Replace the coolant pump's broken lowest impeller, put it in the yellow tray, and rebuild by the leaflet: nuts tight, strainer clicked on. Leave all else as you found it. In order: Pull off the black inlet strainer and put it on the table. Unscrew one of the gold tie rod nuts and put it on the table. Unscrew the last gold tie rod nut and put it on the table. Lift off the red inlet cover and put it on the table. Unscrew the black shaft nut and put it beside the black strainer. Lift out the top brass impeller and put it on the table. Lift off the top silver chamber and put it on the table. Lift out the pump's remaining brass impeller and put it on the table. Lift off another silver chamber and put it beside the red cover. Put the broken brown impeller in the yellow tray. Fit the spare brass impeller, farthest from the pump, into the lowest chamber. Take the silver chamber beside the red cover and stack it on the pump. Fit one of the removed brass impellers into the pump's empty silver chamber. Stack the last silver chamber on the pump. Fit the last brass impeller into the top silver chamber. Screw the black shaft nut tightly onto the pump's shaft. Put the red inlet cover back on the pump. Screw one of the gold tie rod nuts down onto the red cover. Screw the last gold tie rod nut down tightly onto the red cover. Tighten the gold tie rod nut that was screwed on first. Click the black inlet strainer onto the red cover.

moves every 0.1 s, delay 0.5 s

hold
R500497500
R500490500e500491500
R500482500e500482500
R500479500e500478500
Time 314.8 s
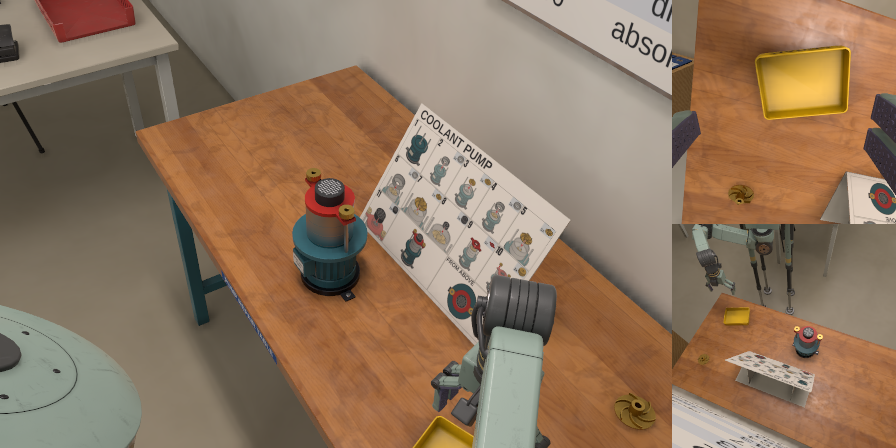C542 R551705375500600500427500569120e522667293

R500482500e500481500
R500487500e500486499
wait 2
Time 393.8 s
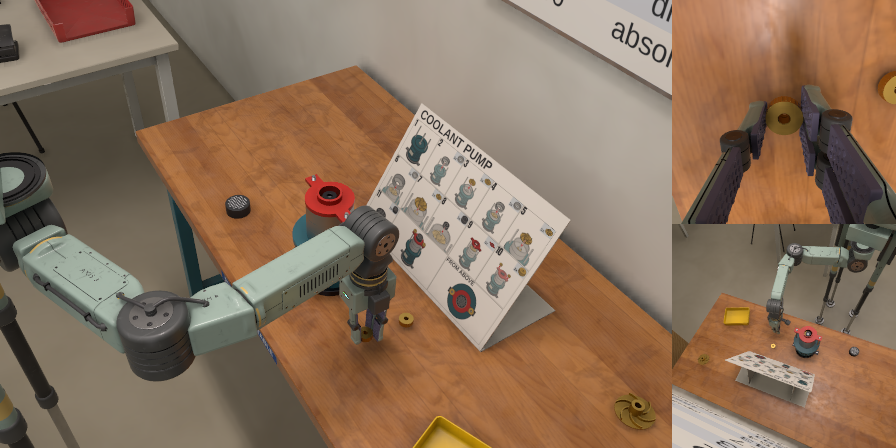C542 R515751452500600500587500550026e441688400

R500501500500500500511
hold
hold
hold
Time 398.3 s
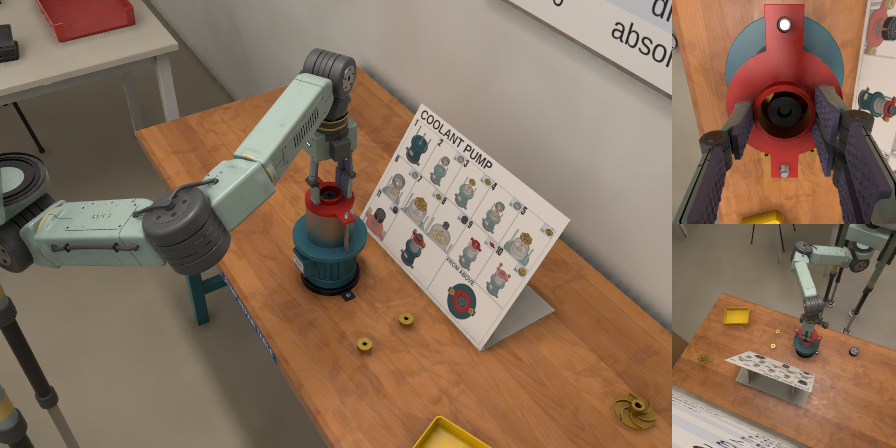C542 R498706500500600500586500550047e450662425

R477483527
R469495535
R466504540
R466510539
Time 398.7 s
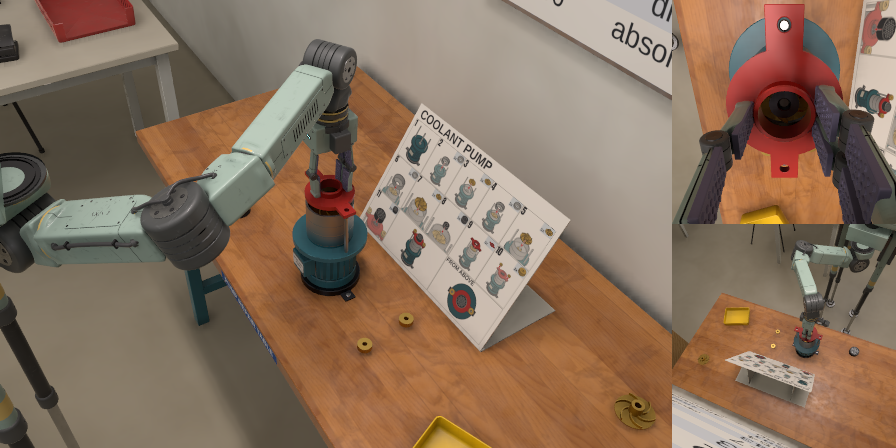C542 R498700500500600500586500551046e450659426

R466514539
R467516537
R468518536e511512524
R467520537e512516527
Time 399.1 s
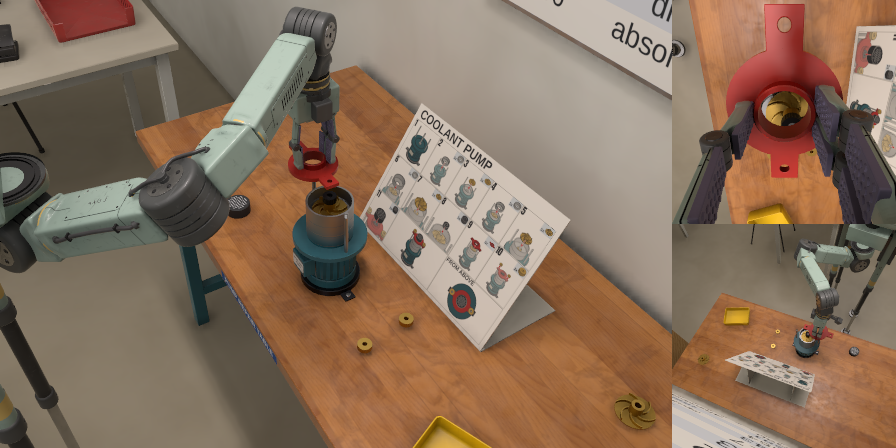C542 R488692511500600500586500551046e450654432

R468522536
R469522535
R469523536
R470525535501501500500
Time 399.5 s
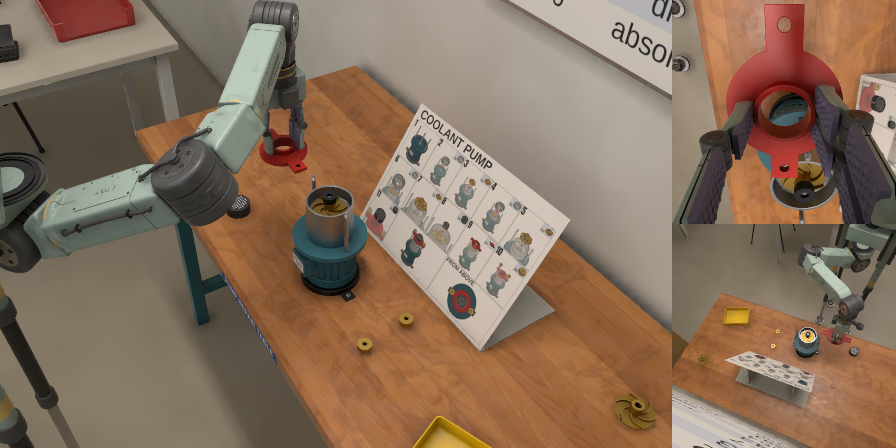C542 R473698528500600500586500550046e452654442

R469527535
R470527534
R471528532
R473531531
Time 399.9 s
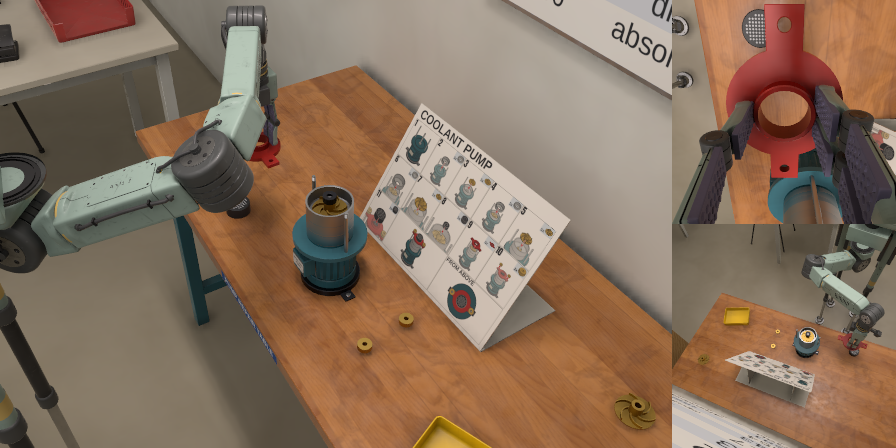C542 R458708544500600499586500550046e456659455

R474533530
R475535529
R478538525
R483539520
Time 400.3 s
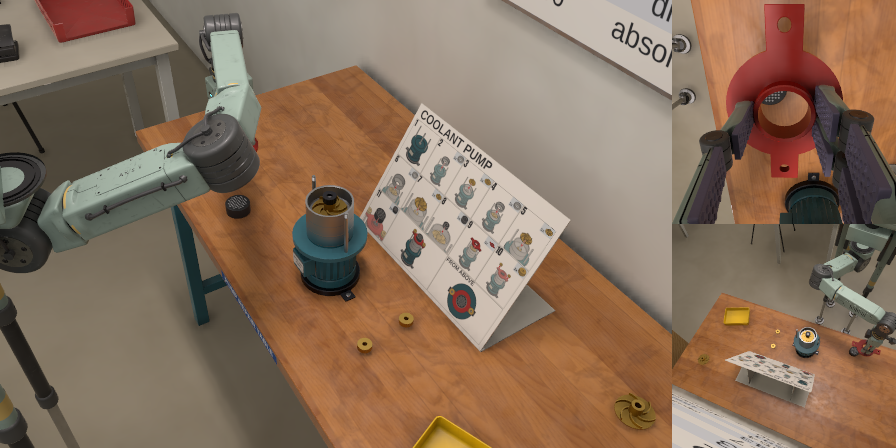C542 R445720560500600500587500550046e457662470

R490535511
R497531503
R501523500
R501517499
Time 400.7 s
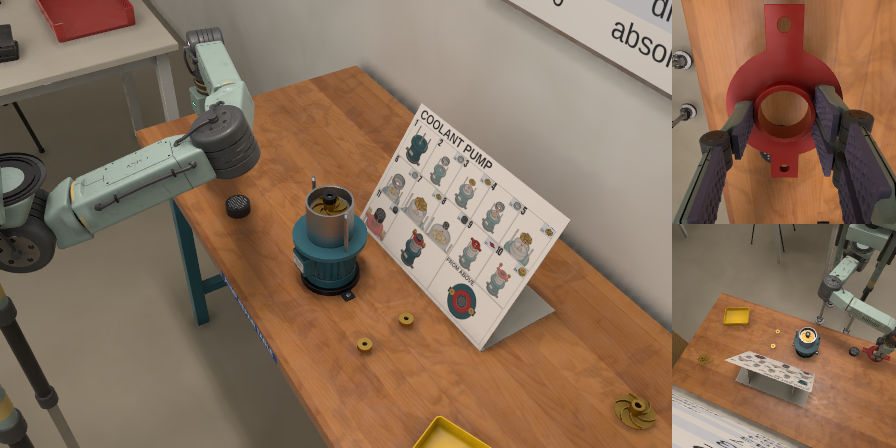C542 R433735573500600500587500550046e455669486

R500508500
hold
hold
R500501500500500500511
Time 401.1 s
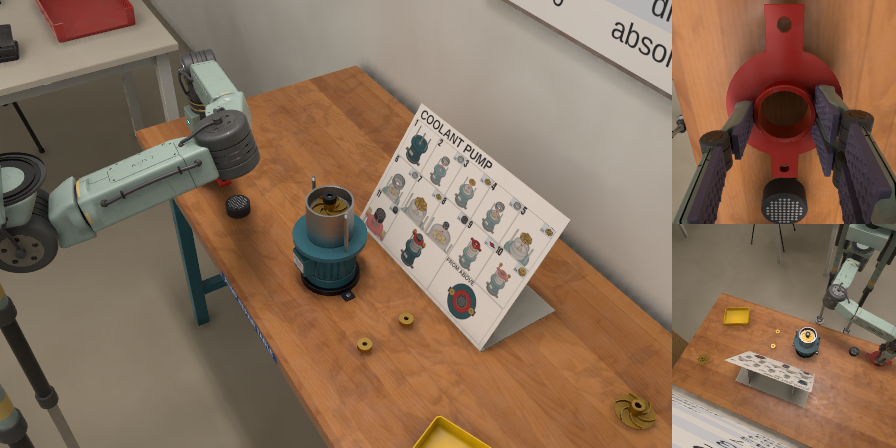C542 R428751579500600500587500550046e455676493

hold
hold
hold
hold
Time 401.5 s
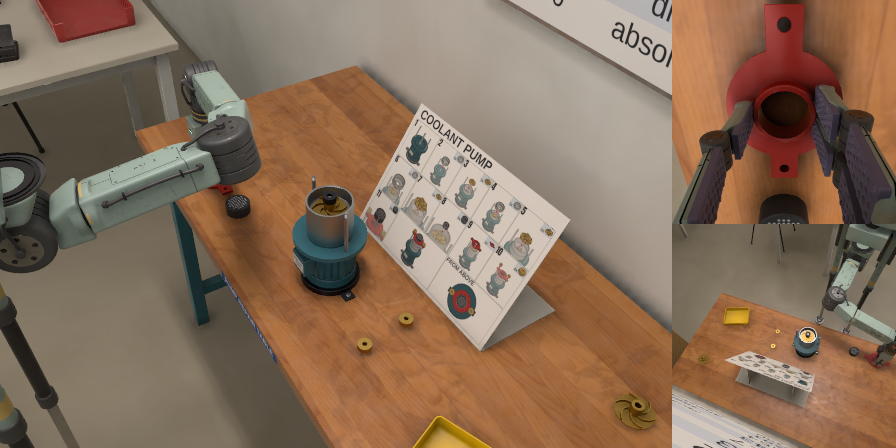C542 R428756579500600500587500550046e455679493

hold
R500493500
R500481500500501500500
R505470494499509500477
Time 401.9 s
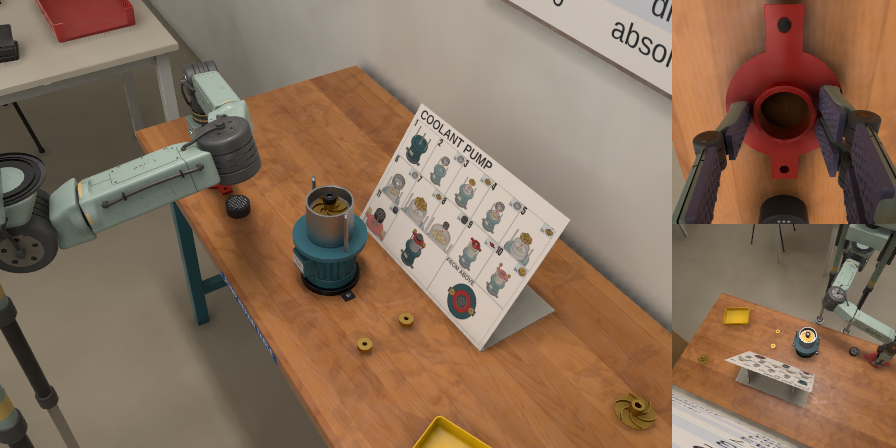C542 R428756579500600500587500550057e455679493

R514464484499521500500
R521463476500531500500
R525465472500537500500
R527468470500541500500e503481465
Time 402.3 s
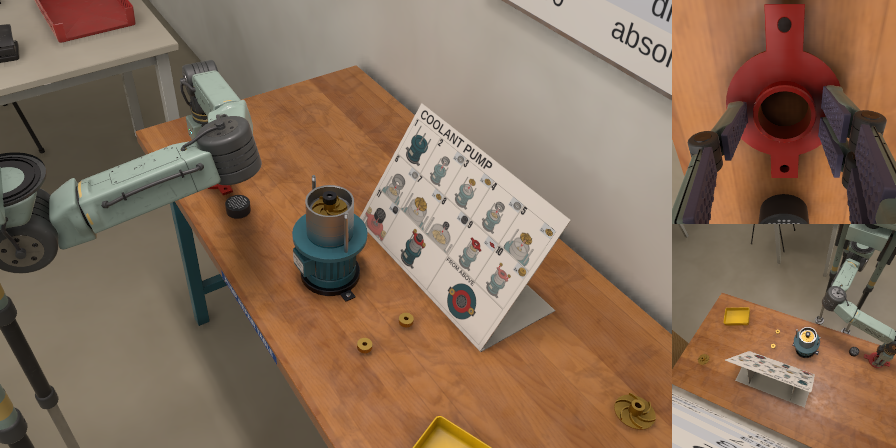C542 R428755579500600500587500550058e455678493

R528470469500544500500e504490464
R529471467499545501500e504496465
R530472466499546501500e503499464
R530474467499546500500e499492466
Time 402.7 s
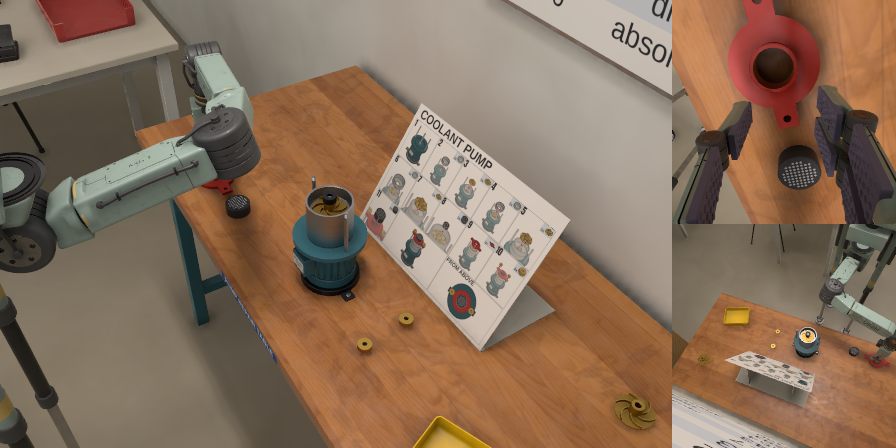C542 R433740572500600500598500522047e456669485

R531475466499548500500e498494467
R531475465499547500500e497495468
R532476464499549500500e493489468
R531477465500549500500e492488471
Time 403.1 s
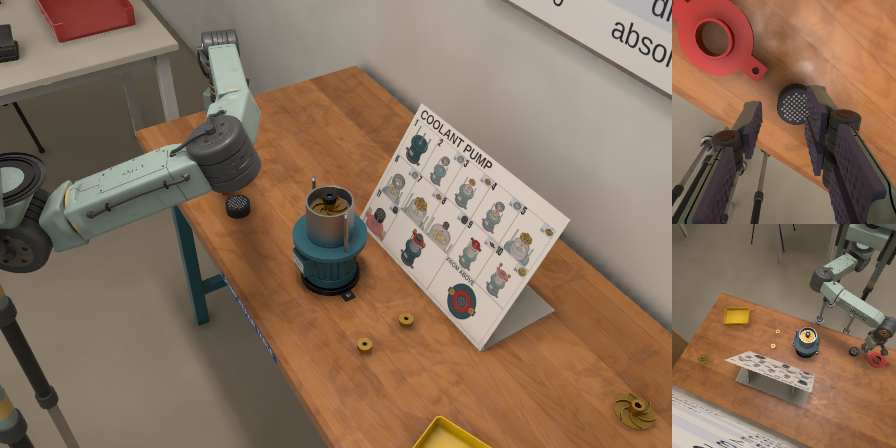C542 R446726558500600500591500458035e457663468

R531478465499548500500e494496473
R532479464499550500500e492493475
R532481464499549500500e489487477
R532481464499550500500e492495479
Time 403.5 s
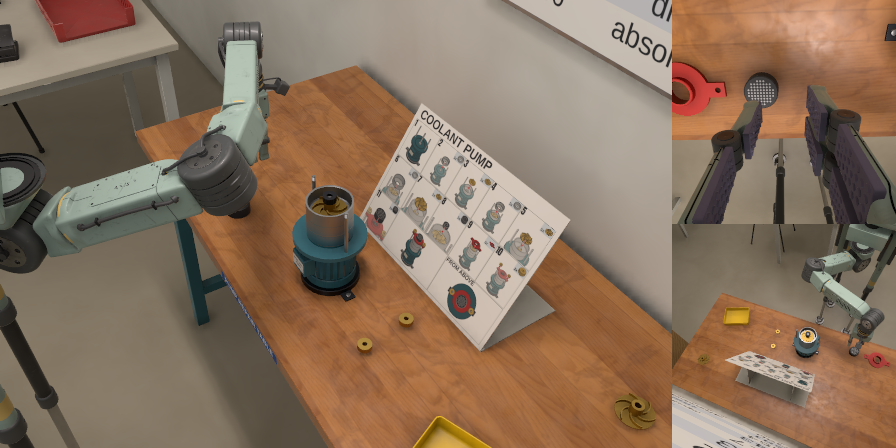C542 R459714543500600500540500408035e457661453

R533483463500551500500e493497481
R533487463500550500500e490492483
R532489464499549500500e488488486
R527496469499543500500e491491490
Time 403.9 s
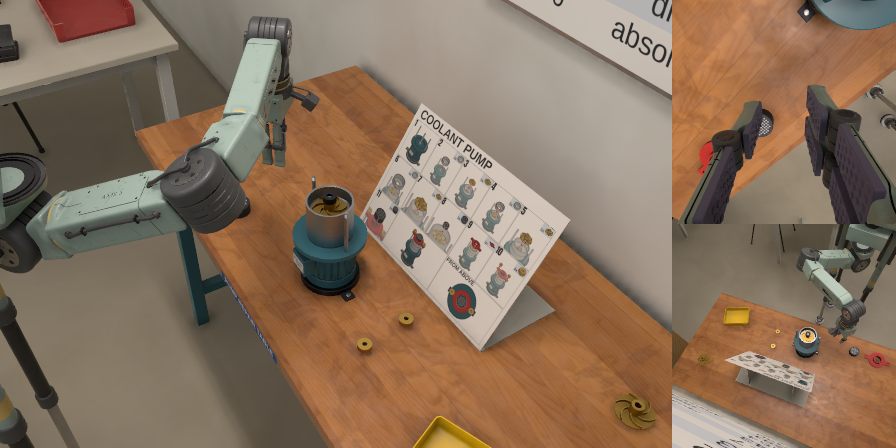C542 R473704528500600500466500406035e453657440

R522506475499534499500
R514516484499522499500
R505523494500509500500
R501524499
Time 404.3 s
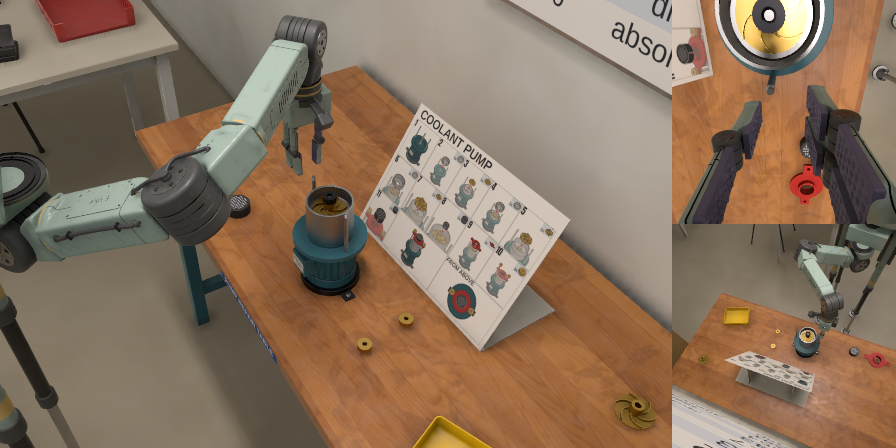C542 R488697511499600501410500456035e449654431

R500520501
R499513501500499499480
hold
R500500499500500500500
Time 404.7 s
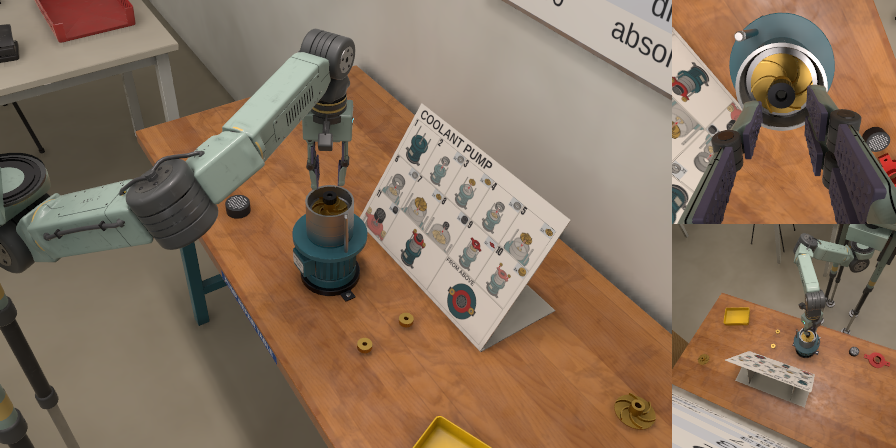C542 R498699500500600500400500507035e447652427

hold
hold
hold
hold
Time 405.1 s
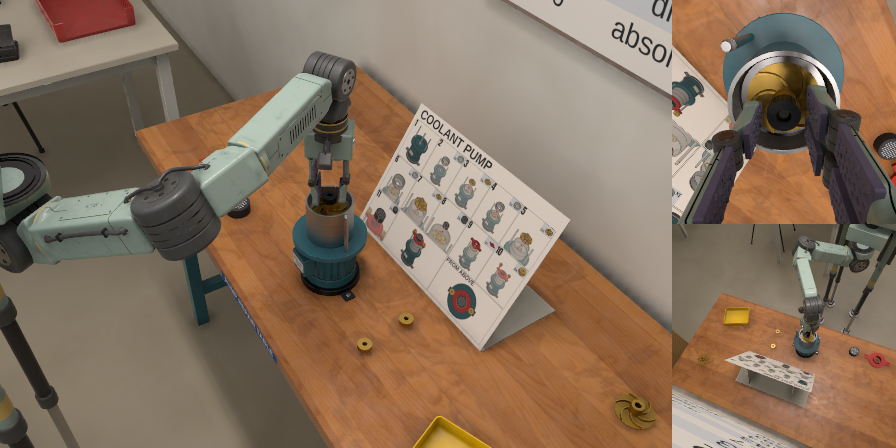C542 R498708500500600500400500509033e448656425

hold
hold
hold
R500499500500476500500
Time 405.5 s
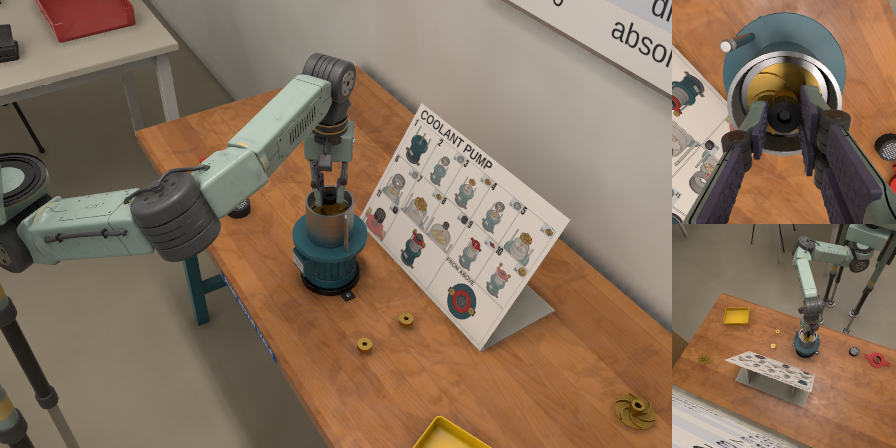C542 R498708500500600500400500509024e448656425

R500499500500452500500
R500499500500443500500
R500499500500444500500
R500499500500443500500
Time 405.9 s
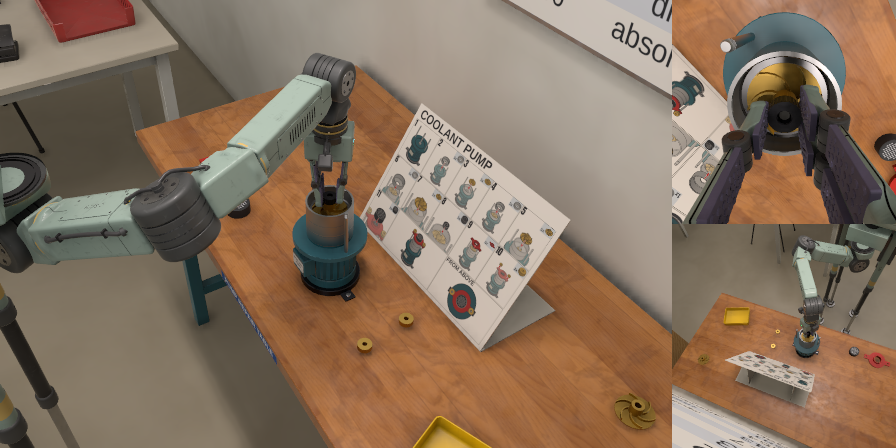C542 R498708500500600500400500509024e448656425

R500499499500443500500
R500499499500444500500e506515500
R500499499500444500500
R500499500500443500500
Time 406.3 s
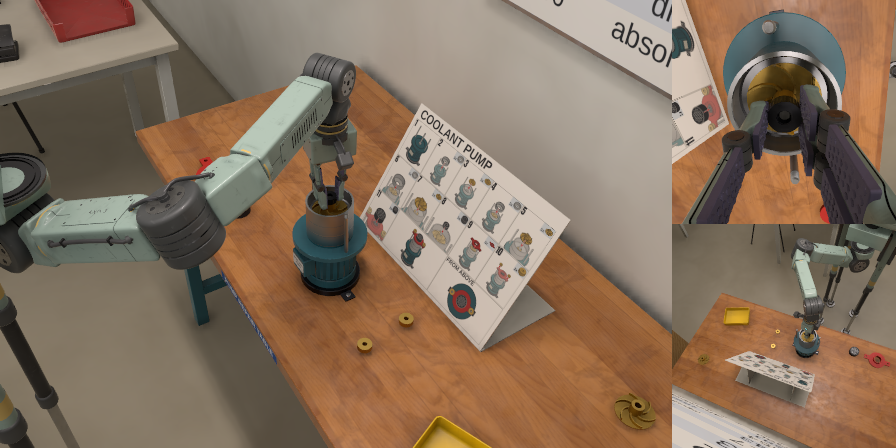C542 R498708500500600500411500453024e449660425

R500499500500443500500e500499501
R500499499500443500500
R500499499500443500500
R501499500500443500500e499496501
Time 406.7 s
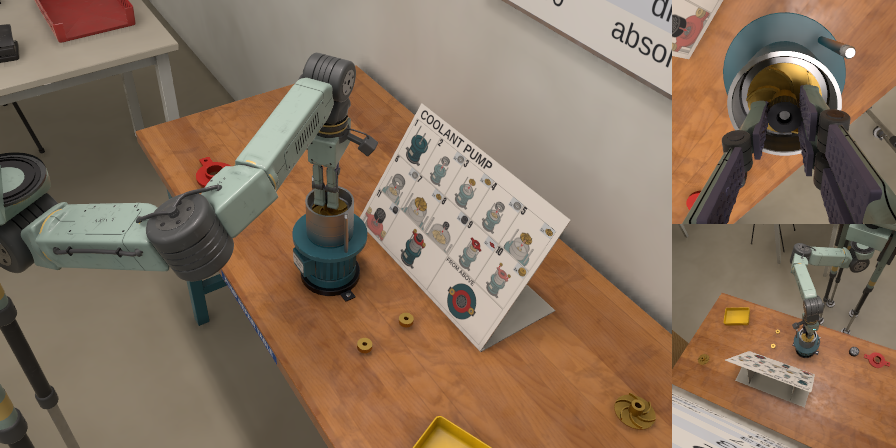C542 R498708500500600500478500402024e452666425

R501499500500443500500e497493499
R501499500500443500500
R501499500500443500500e500500500
R501499500500443500500e498496499
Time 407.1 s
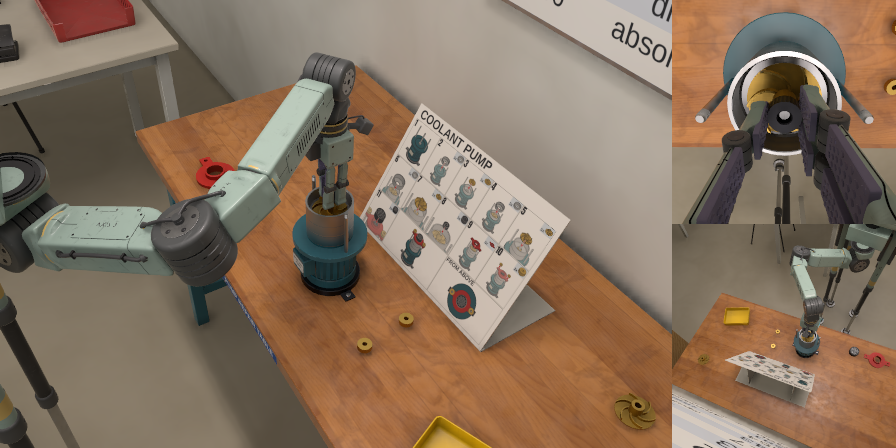C542 R498708500500600500560500420024e452668425

R501499500500444500500
R501499500500443500500e501505500
R500499500500444500500e499496500
R500499500500443500500
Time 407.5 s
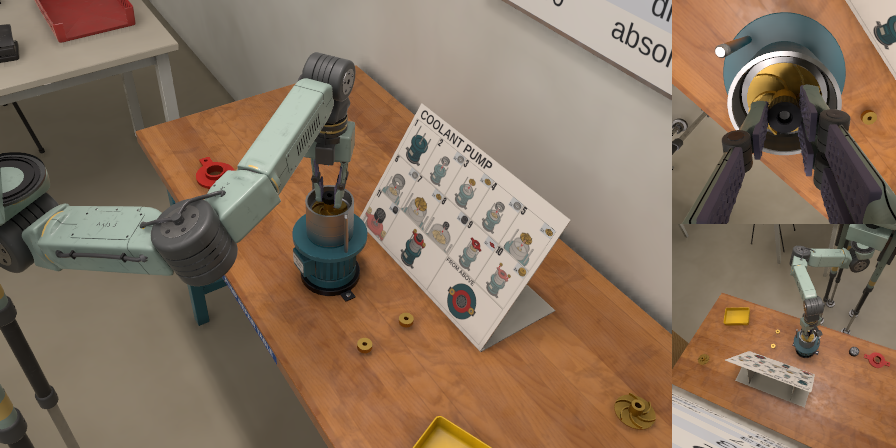C542 R498708500500600500600500494024e453668425

R500499500500443501500e501503501
R500499500500444501500e498494501
R500499500500444500500
R500499500500444500500
